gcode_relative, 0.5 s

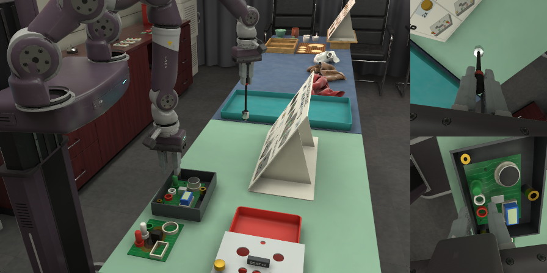R 303 -38 894, 1 1 -100, 99 -11 1, 28. L 496 359 1037, 0 0 -100, -89 -45 0, 13. Base. Camera 558 -917 1451, -15 88 -45, 99 15 -3

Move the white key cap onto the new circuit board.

T1 G91 G1 X-18.5 Y-110.7 Z0.3 A0.0 B0.4 C-0.8 S28.7
T2 G91 G1 X0.3 Y-0.3 Z0.0 A0.0 B0.0 C0.0 S0.0
